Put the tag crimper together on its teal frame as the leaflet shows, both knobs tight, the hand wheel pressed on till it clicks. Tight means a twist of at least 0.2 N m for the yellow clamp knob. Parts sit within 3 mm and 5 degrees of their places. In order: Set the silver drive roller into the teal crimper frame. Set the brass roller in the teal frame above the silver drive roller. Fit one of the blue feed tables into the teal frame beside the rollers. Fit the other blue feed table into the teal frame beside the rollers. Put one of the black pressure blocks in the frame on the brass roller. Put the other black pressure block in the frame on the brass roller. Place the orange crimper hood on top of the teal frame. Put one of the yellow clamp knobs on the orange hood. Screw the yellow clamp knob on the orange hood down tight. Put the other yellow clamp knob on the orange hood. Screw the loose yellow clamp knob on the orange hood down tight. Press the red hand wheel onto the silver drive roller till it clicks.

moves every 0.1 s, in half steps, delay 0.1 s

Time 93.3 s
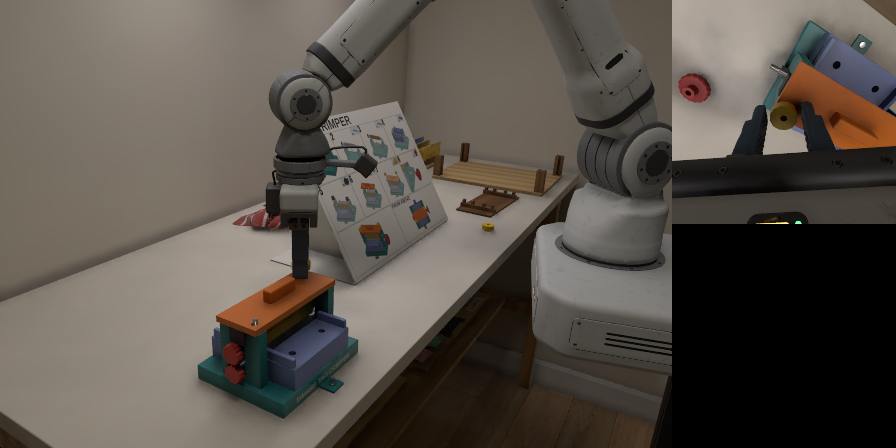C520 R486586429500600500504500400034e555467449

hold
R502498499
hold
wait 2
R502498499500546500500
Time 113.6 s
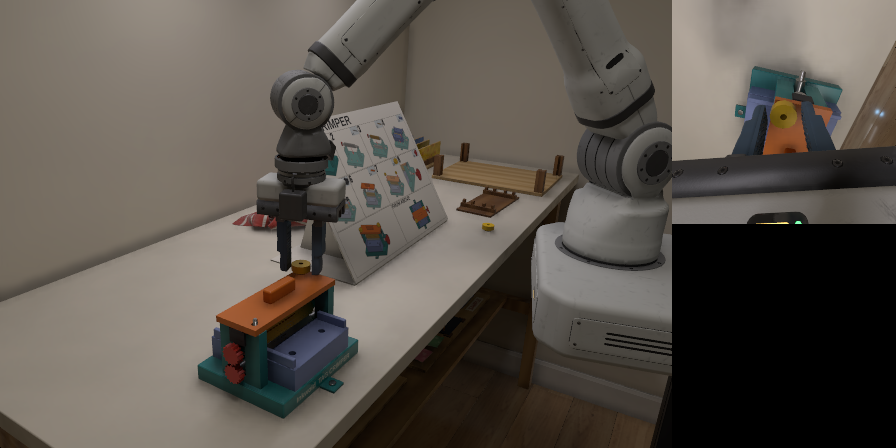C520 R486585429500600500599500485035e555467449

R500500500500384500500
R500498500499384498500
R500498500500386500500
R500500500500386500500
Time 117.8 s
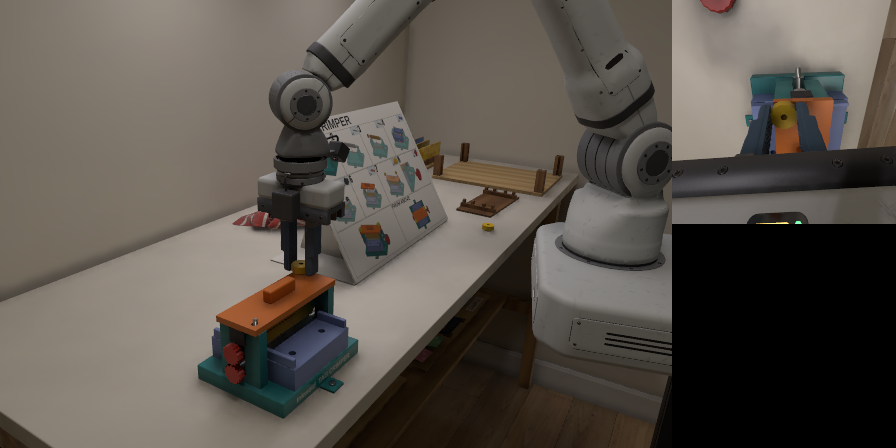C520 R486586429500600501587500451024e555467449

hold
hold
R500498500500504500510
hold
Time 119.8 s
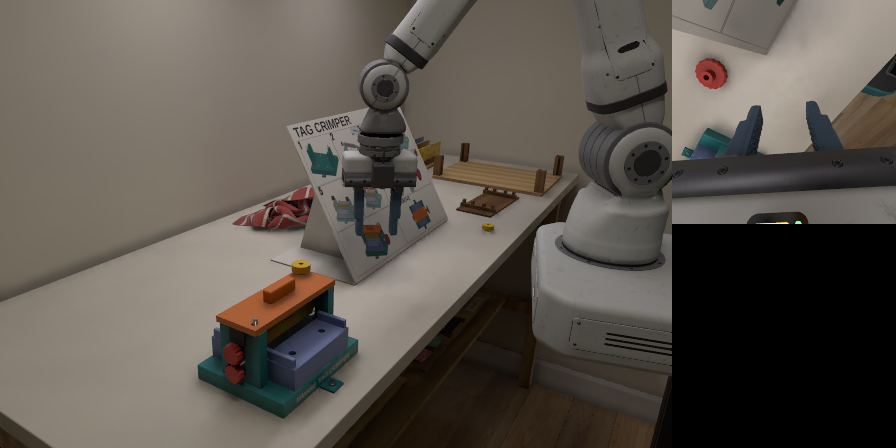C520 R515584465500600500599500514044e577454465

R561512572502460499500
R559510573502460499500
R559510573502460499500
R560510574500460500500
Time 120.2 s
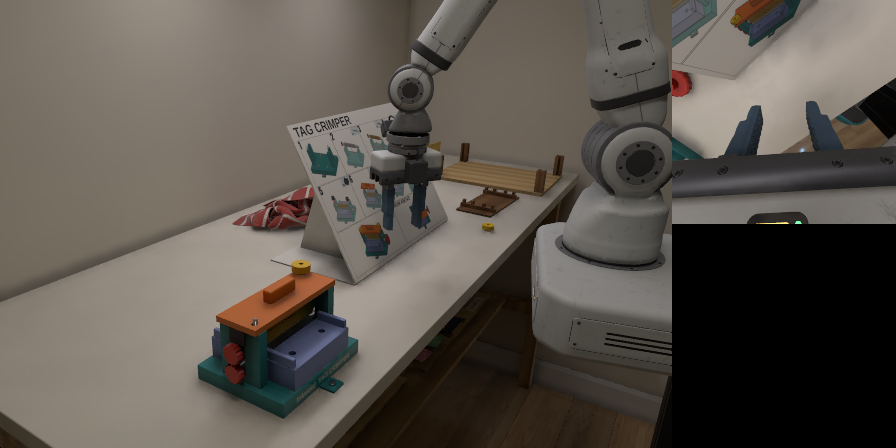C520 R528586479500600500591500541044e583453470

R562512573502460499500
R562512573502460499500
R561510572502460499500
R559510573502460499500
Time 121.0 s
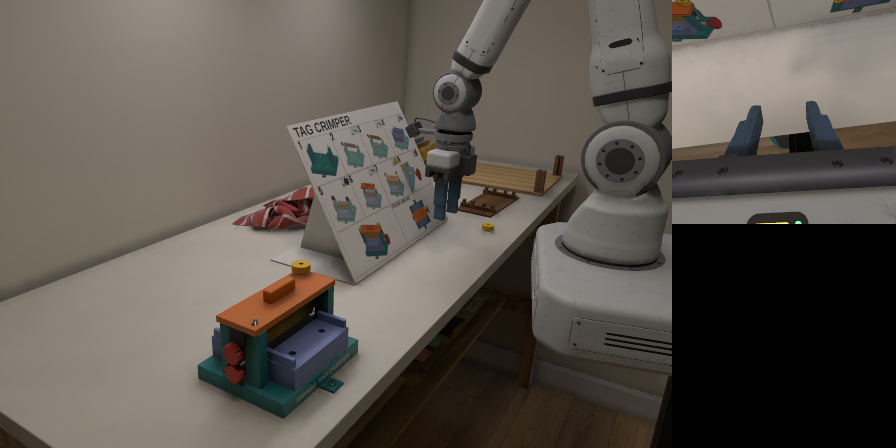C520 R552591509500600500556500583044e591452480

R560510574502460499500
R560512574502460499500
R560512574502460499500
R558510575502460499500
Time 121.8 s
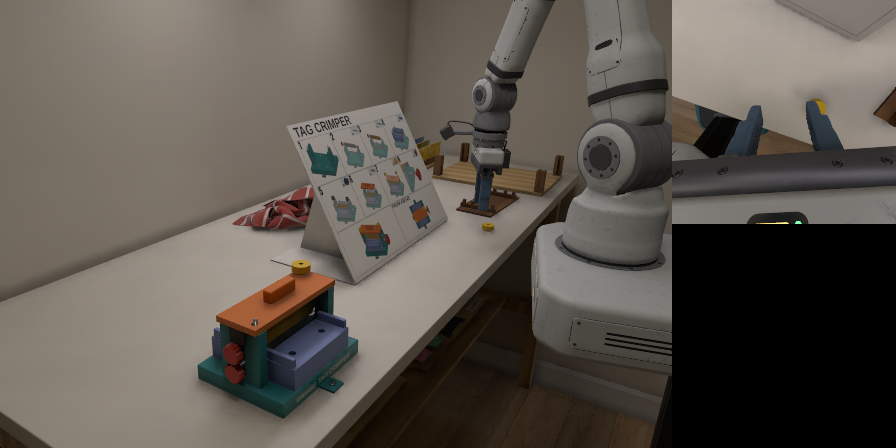C520 R577595538499600500504500600044e596455497

R531538540500468500500
R513548520500482500500
R503542505502492499500
R498522501
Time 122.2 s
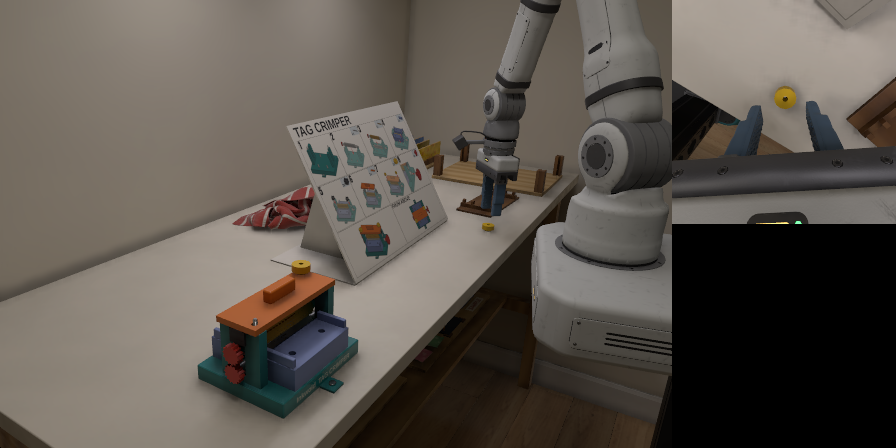C520 R584602547499600499482500598044e597460508

hold
hold
hold
hold
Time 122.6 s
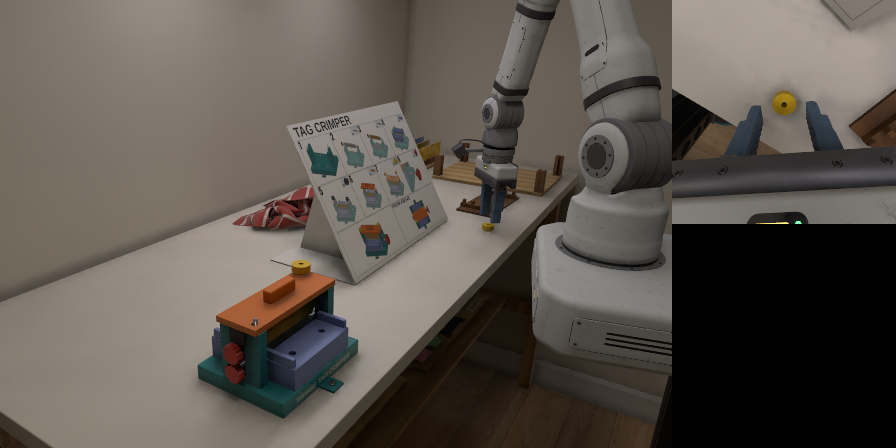C520 R583605547500600500481500598044e596461511

hold
R500504500500516500500
R498510501498532501500
R498514501498540501500
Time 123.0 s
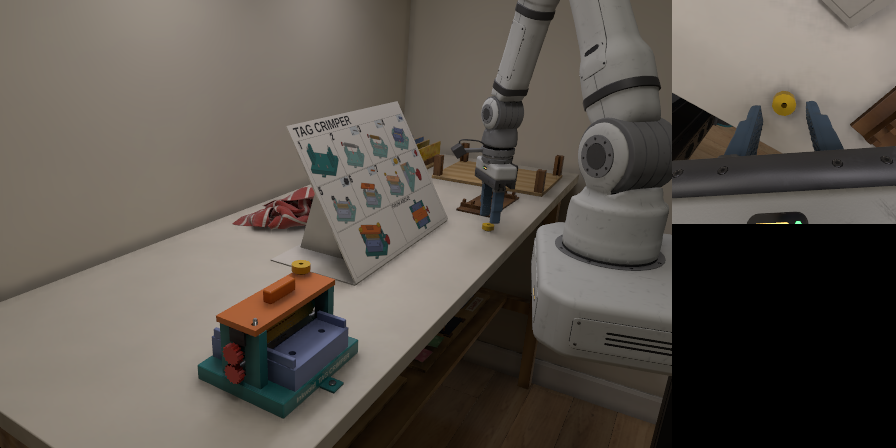C520 R583606547500600500488500599044e596461511

R498516501500540500500
R498524501500532500500
R498532501500522500500
R500524500499512498500
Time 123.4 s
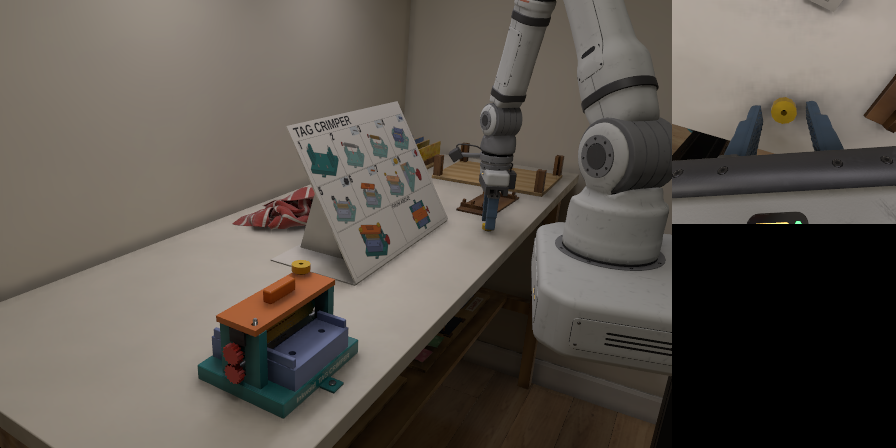C520 R583610547500600500513500599044e594463514

R500510500
hold
R500500500501500502460
R500500500500500500460
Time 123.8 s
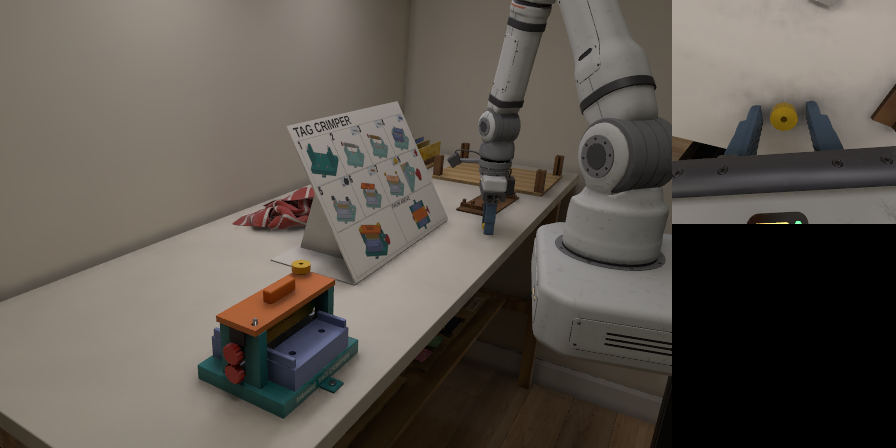C520 R583612547500600500516500599044e593465518

R500500500500500500460
hold
hold
hold
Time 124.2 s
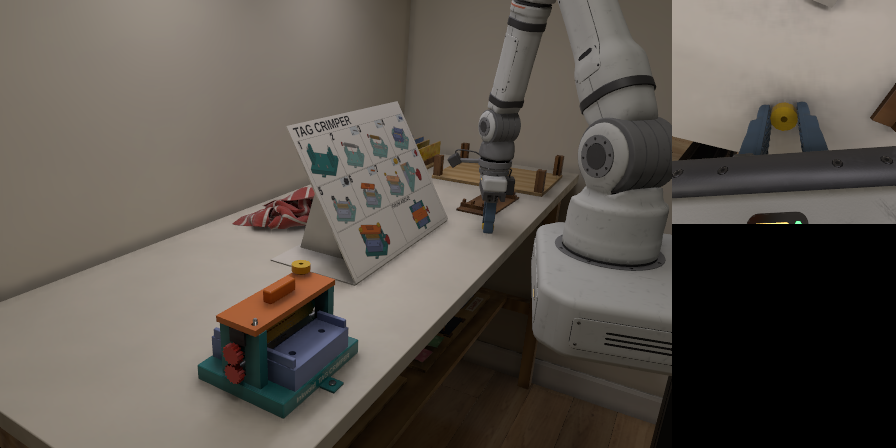C520 R583612547500600500516500599026e593465518

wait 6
R492474490500496500500
R481450478500490500500
R460446453500476500500
R441462432500466500500
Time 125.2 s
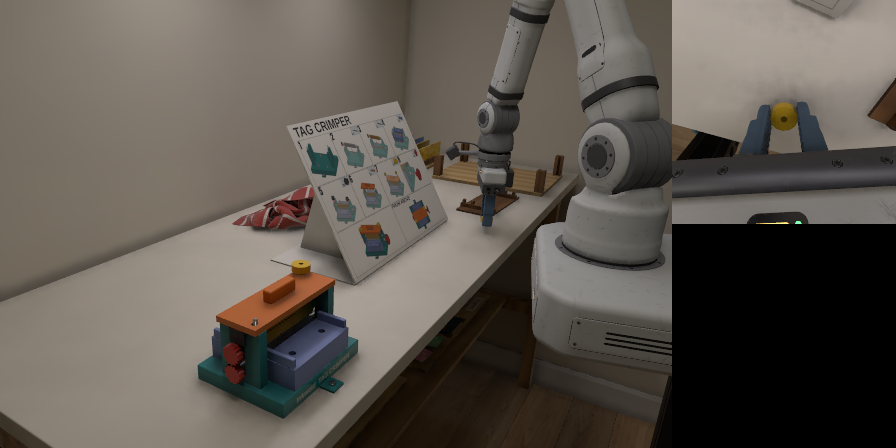C520 R580606544500600500512500599026e594462512

R428474421500460500500
R428476416498458501500
R428478416498458501500
R428478416498458501500
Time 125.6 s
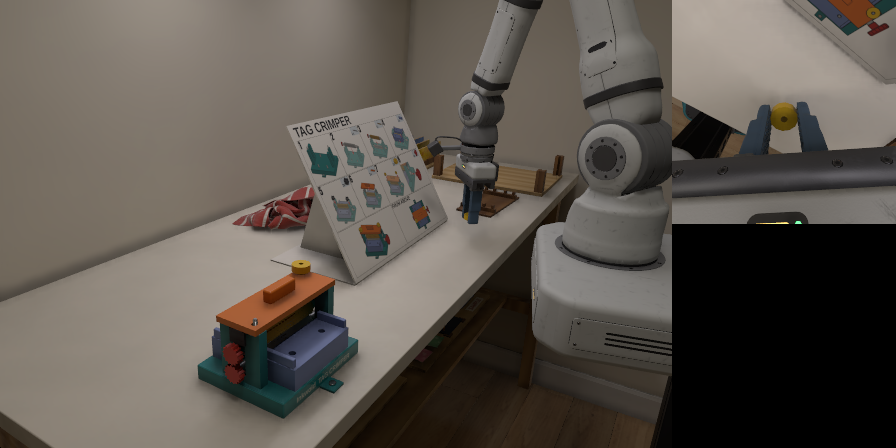C520 R567600528501600500484500599026e589457498

R428480416498458501500
R426478417498458501500
R426478417498458501500
R426478417498458501500
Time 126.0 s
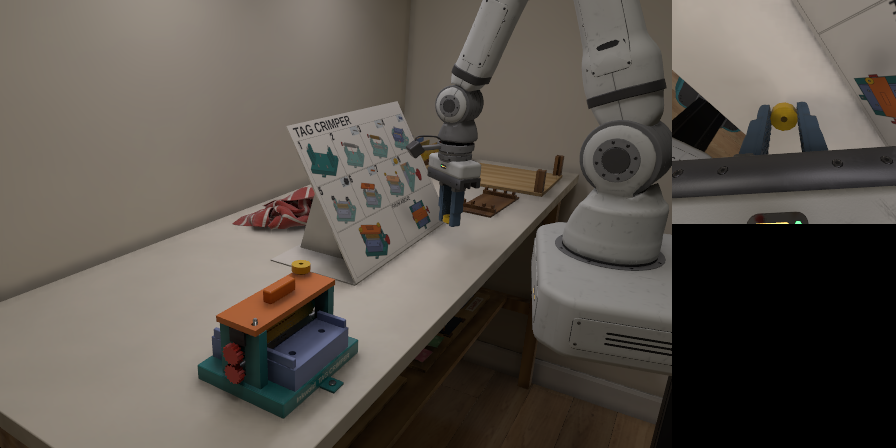C520 R552596512501600500456500590026e585454487

R426478417498458501500
R426478417498458501500
R426478417498458501500
R426478417498458501500
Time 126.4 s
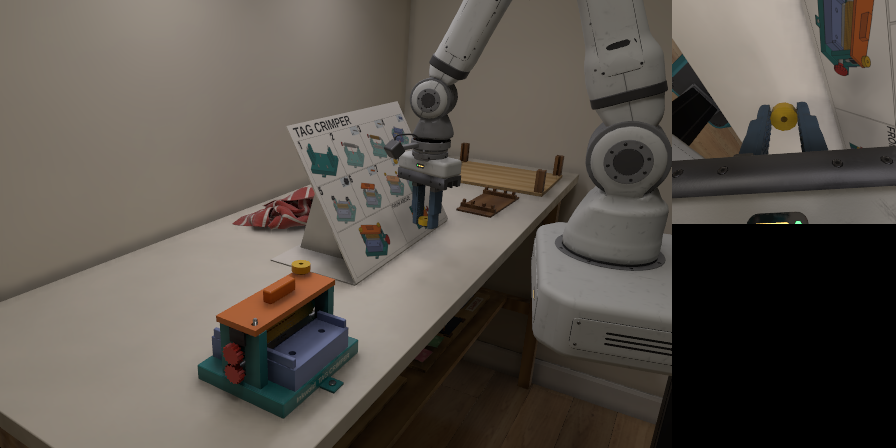C520 R538591495501600501432500573026e583453477

R426478417498458501500
R426478417498458501500
R426478417498458501500
R426478417498458501500
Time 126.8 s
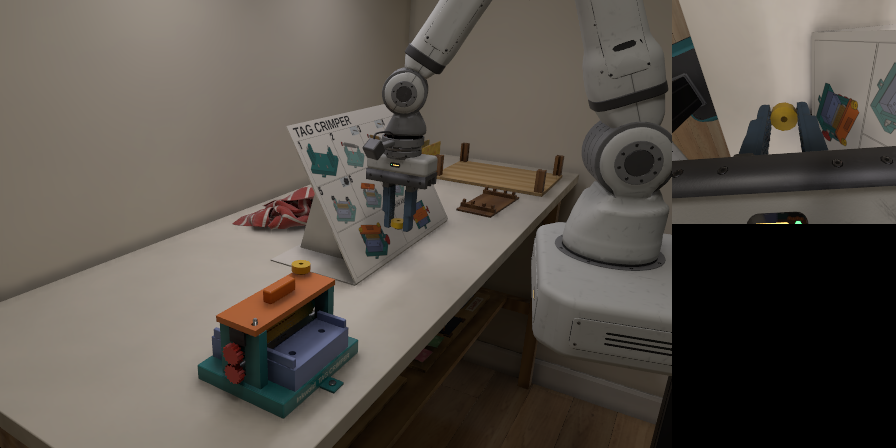C520 R523587478501600501414500550026e579454471

R426478417498458501500
R426478417498458501500
R426478417498458501500
R428480416498458501500
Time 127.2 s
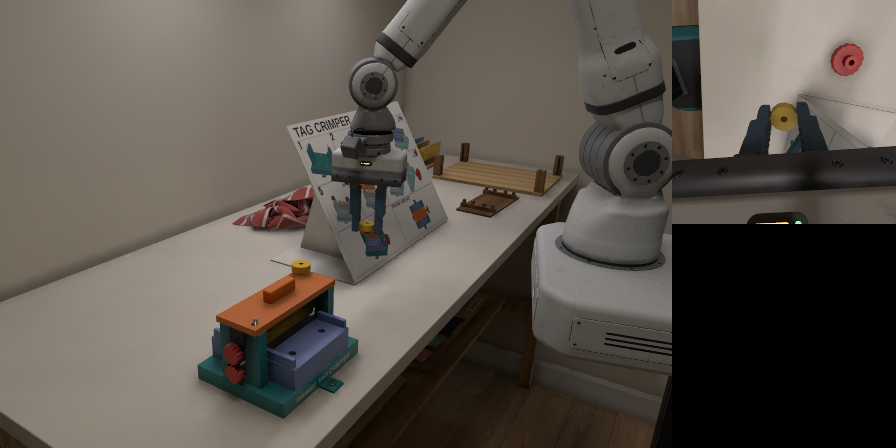C520 R509583462500600500403500523026e574456465

R433482413498458501500
R437482412498460501500
R443484410498460501500
R448488407500458500500
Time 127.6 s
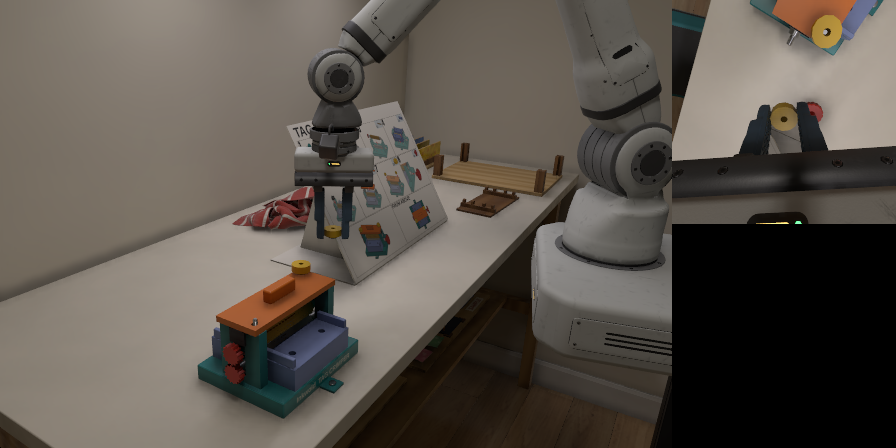C520 R495579444500600500400500494026e566459458

R455490404500458500500
R458492400498458501500
R464494399498460501500
R469498396498460501500
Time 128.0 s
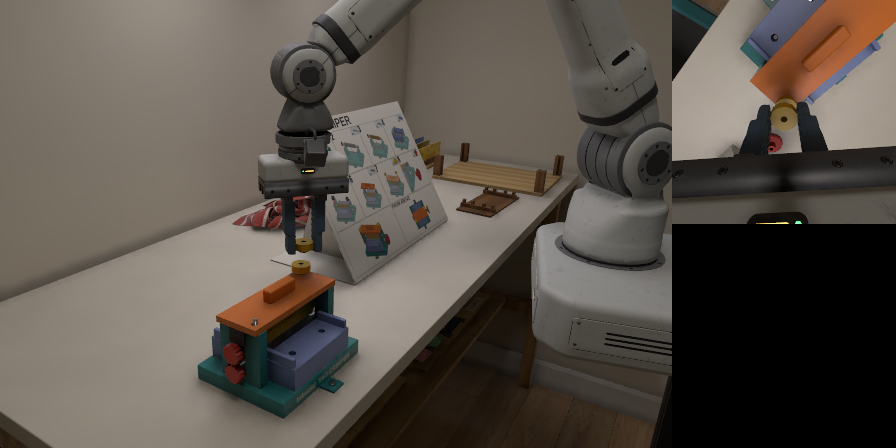C520 R486577425500600500406500465026e559464450

R473498394500458500500
R472498392498458501500
R473500394498460501500
R477504401498462501500
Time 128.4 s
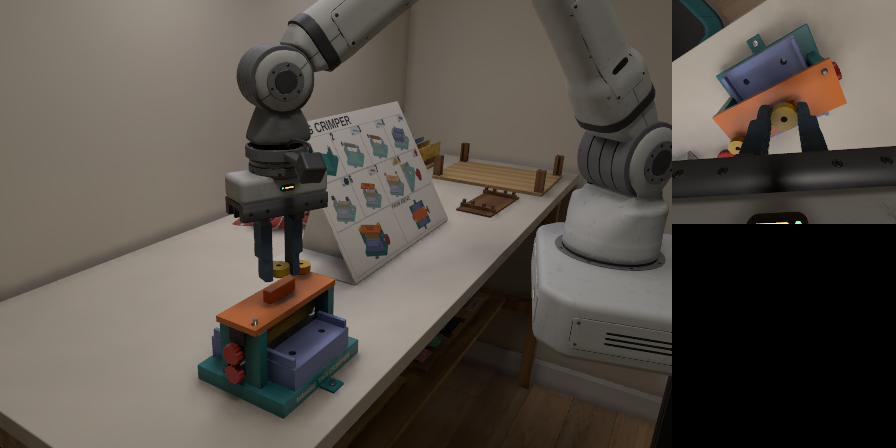C520 R480577403500600500420500440026e554470439

R485518433500472500500
R492532470500484500500
R497528495498494501500
hold
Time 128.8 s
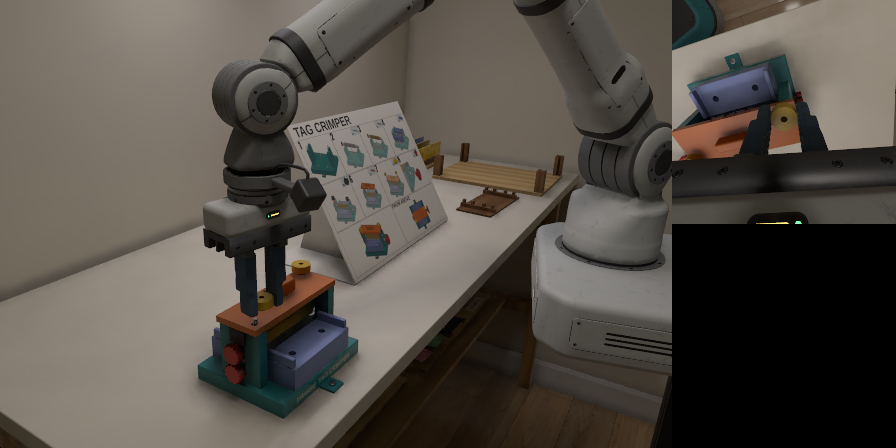C520 R477581391500600500432500427026e549477432

hold
hold
hold
R494504506
R490508510
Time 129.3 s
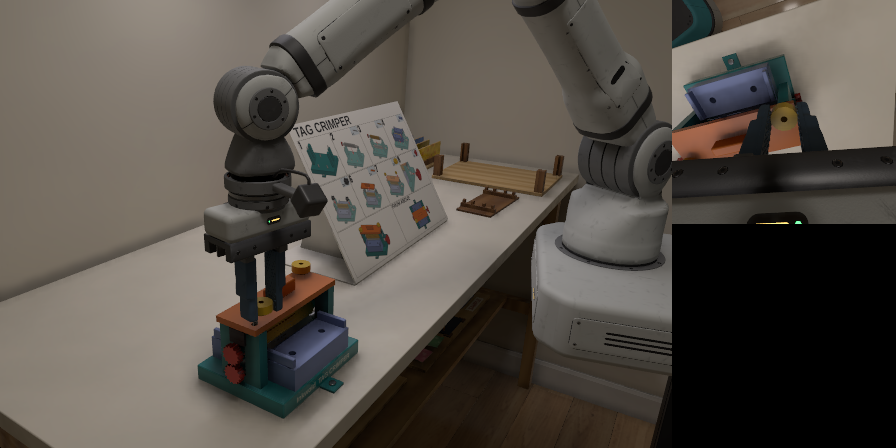C520 R477582391500600500432500427026e549477431

R488512511
R492512507501500502500
R497514502
R500516500
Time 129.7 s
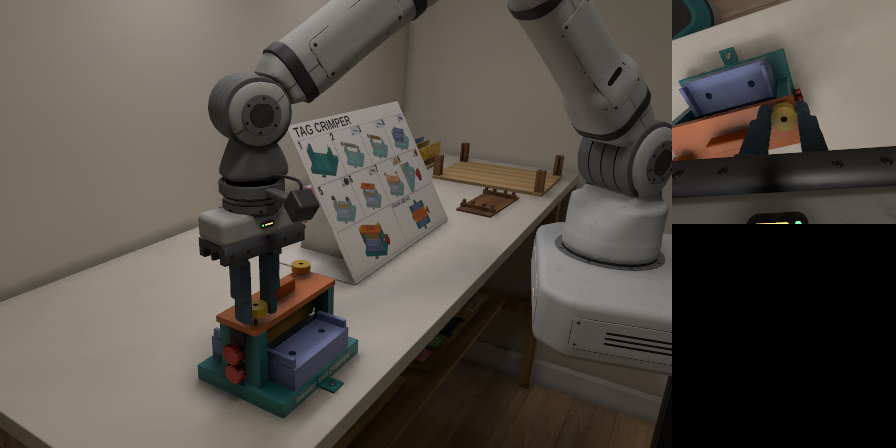C520 R475584393500600500432500427026e547479432

hold
hold
R501504502502544499500
R501504502500588500500
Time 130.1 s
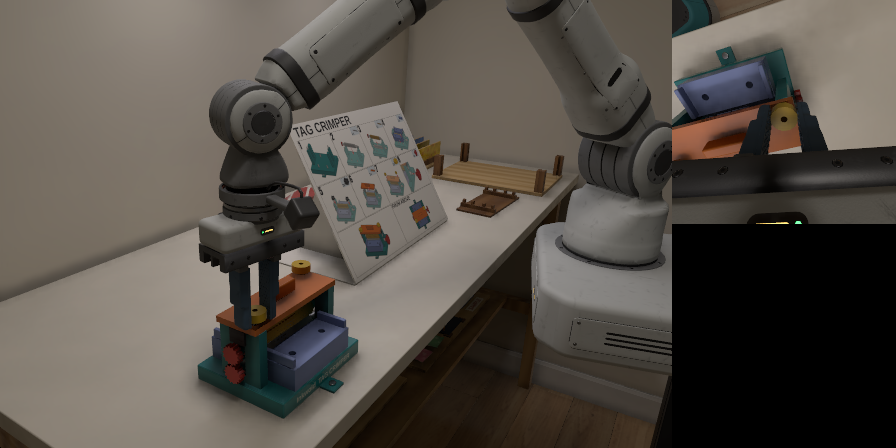C520 R475585393499600500432499427026e547479431

R501504502500614500500
R501504502499616498500
R501504502499616498500
R501504502499616498500
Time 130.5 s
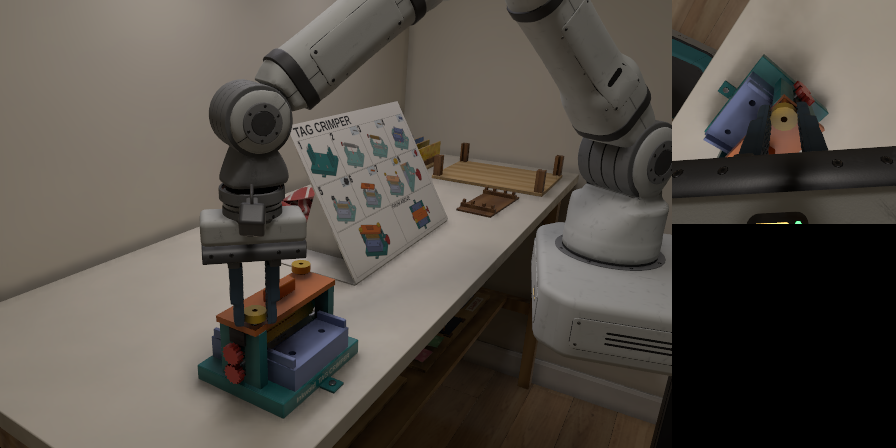C520 R475585393499600500401499486026e546479431

R501504502499616498500
R503504501499616498500
R503504501499616498500
R503504501499616498500
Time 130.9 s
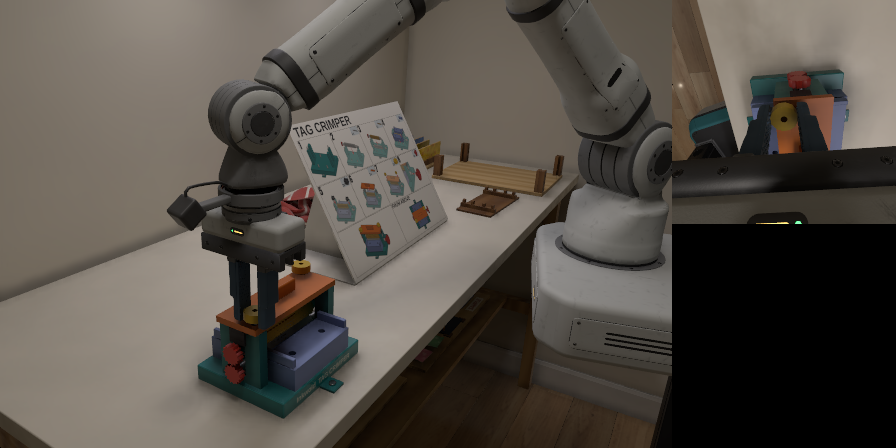C520 R475585393499600500421499561026e546479431

R503504501499616498500
R503504501497616499500
R504504500497618499500
R504504500497618499500
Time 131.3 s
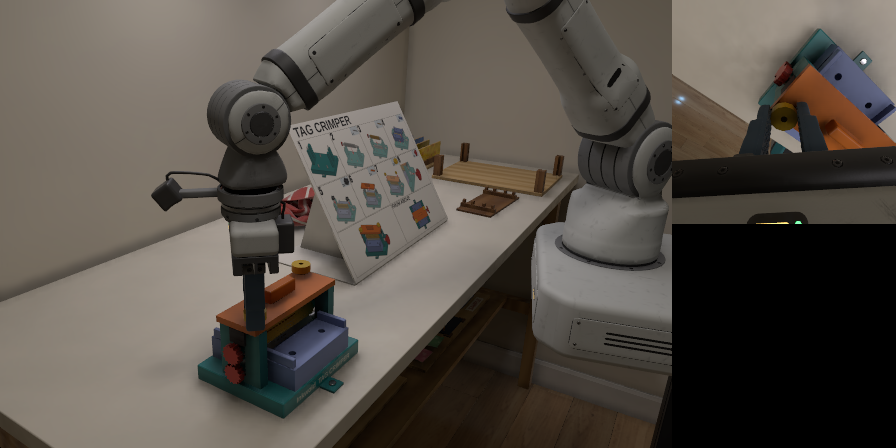C520 R475585393499600501488499599026e546479431

R504504500497616499500
R504504500497616499500
R503504498497616499500
R503504498497616499500
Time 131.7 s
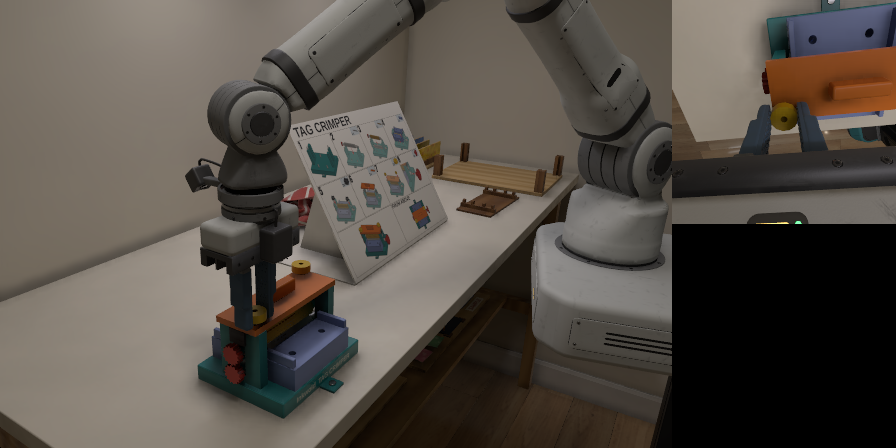C520 R475585393499600501563500577026e546479431

R503504498497616499500
R503504498498616501500
R502504499498616501500
R502504499498616501500
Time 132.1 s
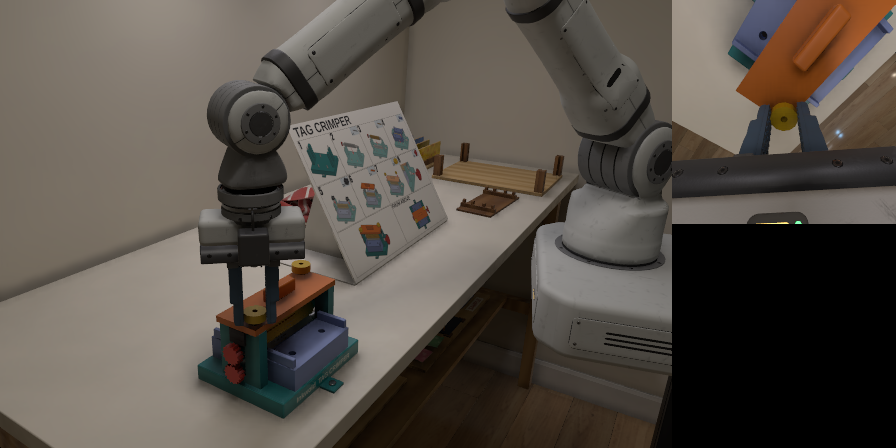C520 R475585393500600501600500509026e546479431

R502504499498616501500
R502504499498610501500
R502504499500572500500
R502504499500530500500
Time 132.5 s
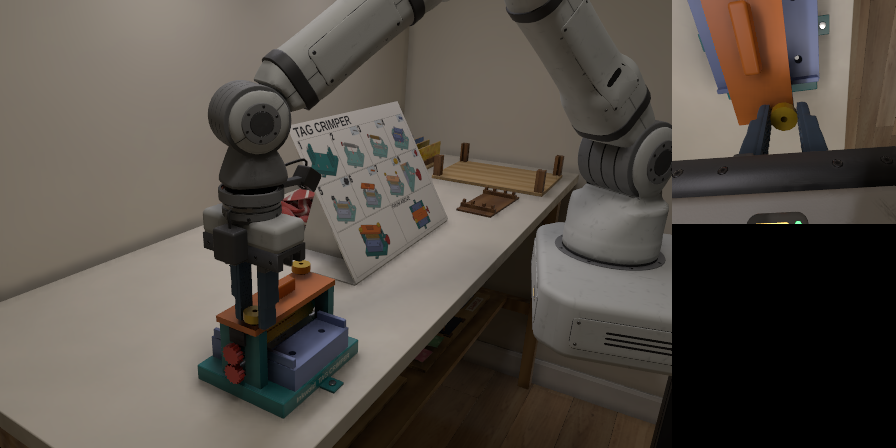C520 R475585393500600500577500436026e546479431

R502504499500506500500
hold
hold
R502504499500500500510
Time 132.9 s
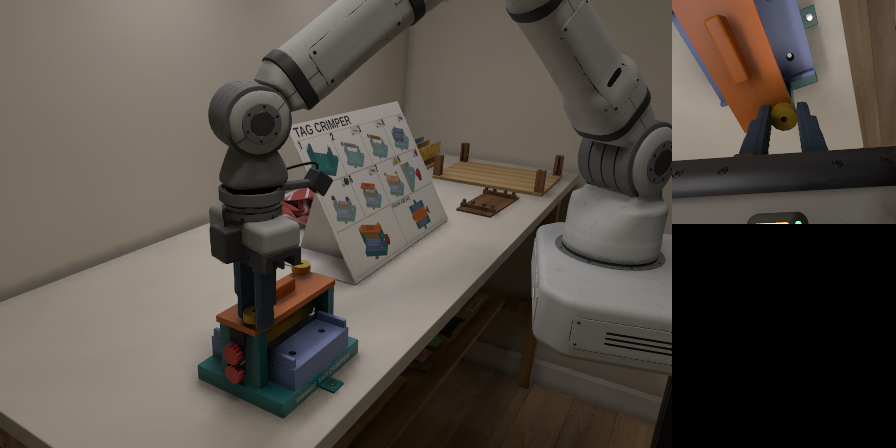C520 R475585393500600500567500426026e546479431

R502504499500500500508
hold
hold
R500498500500476500500
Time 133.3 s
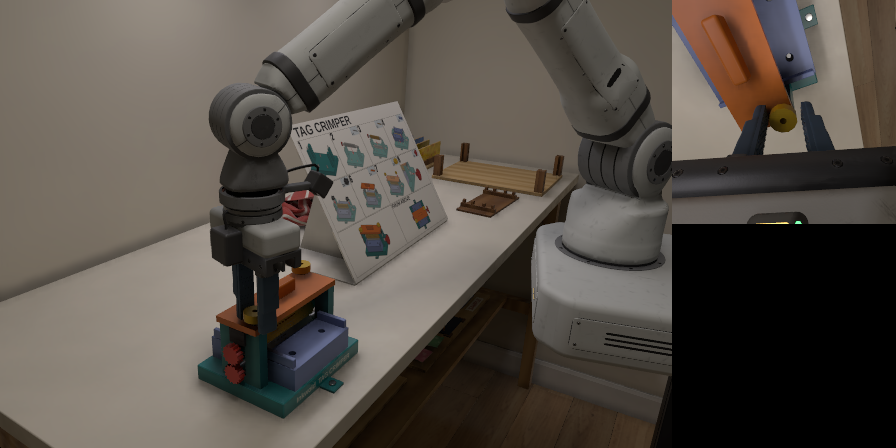C520 R475586393500600500567500426034e546479431

R499498498500432500500
R500498500500396500500
R500500500500384500500
R500500500500382500500
